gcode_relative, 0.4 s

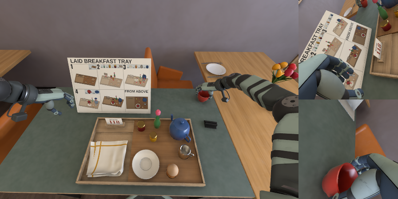R 656 -328 45, 17 -10 -98, 52 85 0, 62, tips 13 1 106, 18 75 106, 3 76 105, -11 73 102. L 434 331 205, 0 -1 -100, -77 64 -1, 33, tips 13 -16 104, 18 -62 105, 3 -63 105, -10 -63 102. Base. Head 0 49. Camera 132 0 608, 66 0 -75, 0 -100 0

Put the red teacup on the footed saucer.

T1 G91 G1 X-7.6 Y5.2 Z34.0 A0.0 B0.2 C-3.1 S45.8
T1 M100 (index) -0.7 -2.3 -0.2
T1 M100 (middle) -0.1 -2.8 0.0
T1 M100 (ring) -0.1 -3.8 0.0
T2 G91 G1 X0.3 Y-0.1 Z-0.1 A0.0 B0.0 C0.0 S34.0
